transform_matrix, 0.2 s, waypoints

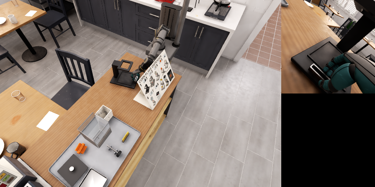R 606 33 914, 16 9 -98, 31 -95 -3, 19, tips 13 23 105, 20 56 106, 6 54 104. Base. Camera 1386 509 1991, -51 -27 -82, -49 87 2
matrix: 0.937 0.310 0.164 0.606 0.299 -0.950 0.088 0.033 0.183 -0.033 -0.983 0.914; gripper: 0.019; thumb: 0.013 0.023 0.105; index: 0.020 0.056 0.106; middle: 0.006 0.054 0.104
base: 0.000 0.000 0.000

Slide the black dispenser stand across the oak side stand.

matrix: 0.937 0.310 0.161 0.606 0.298 -0.950 0.091 0.034 0.181 -0.037 -0.983 0.911; gripper: 0.009; thumb: 0.013 0.029 0.104; index: 0.020 0.050 0.105; middle: 0.006 0.052 0.105
